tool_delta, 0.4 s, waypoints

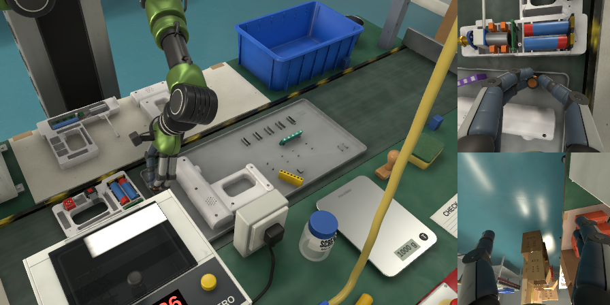R -794 475 695, -27 95 -14, 45 0 -89, 126, tips 0 -75 146, 12 74 147, -12 74 147. L -145 694 564, -25 91 -34, -53 16 83, 11, tips 0 15 144, 12 -9 144, -12 -16 147. Base. Camera 1469, 3 72 69, 100 -4 0

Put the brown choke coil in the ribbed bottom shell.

R500500500 L509497482500500500489t500492497i500502499m500512496
